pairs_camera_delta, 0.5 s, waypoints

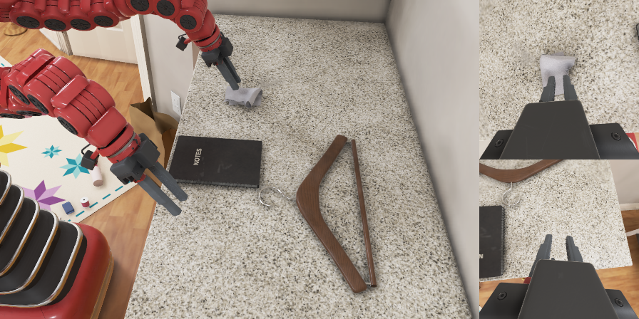R -114 78 816, 56 68 47, -25 68 -69, 24. L -11 -206 1186, 42 58 70, -20 81 -55, 14. Camera 757, 1 -71 -70

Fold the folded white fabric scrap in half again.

R: position x=+0 y=+0 z=+0 | L: position x=+15 y=-15 z=+10 rotation rx=-11.6 ry=+1.2 rz=+1.6
